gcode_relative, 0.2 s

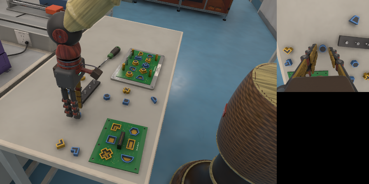R 679 314 43, 0 0 -100, 26 -97 0, 36. Camera 335 660 531, 27 -71 -65, -90 -43 11

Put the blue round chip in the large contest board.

G91 G1 X-0.1 Y0.0 Z-11.0
